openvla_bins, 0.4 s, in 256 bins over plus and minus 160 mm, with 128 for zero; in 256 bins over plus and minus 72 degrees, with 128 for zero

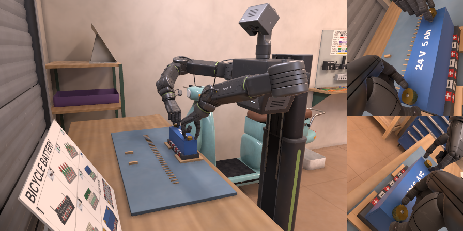R 11 42 1195, 0 96 27, 41 24 -88, 19, tips 13 18 104, 13 61 105, 5 37 61, -8 34 54, -18 32 48. L 69 86 1028, 3 97 25, 90 8 -43, 19, tips 13 -18 104, 13 -63 105, 5 -36 61, -8 -33 53, -18 -33 48. Base. Camera 461, -1 -97 -26

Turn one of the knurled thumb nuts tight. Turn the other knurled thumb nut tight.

128 128 128 128 69 112 59 128 128 128 128 128 128 128 128 129 128 128 128 128 128 129 128 128 128 127 53 109 65 128 128 128 128 128 128 128 128 128 127 127 130 128 128 130 128 128 128
